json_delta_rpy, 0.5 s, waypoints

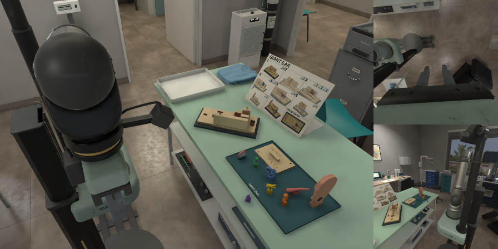R 42 -469 568, -1 0 -100, 0 -100 0, 32. Base. Camera 48 -744 920, 31 71 -63, 91 -42 -2

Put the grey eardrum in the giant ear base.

{"arm": {"position": {"x": 134.3, "y": 96.9, "z": -64.9}, "rotation": {"roll": -0.3, "pitch": 2.0, "yaw": 0.0}}, "base": {"forward": 0.0, "left": -0.1, "turn_left": 0.0}}
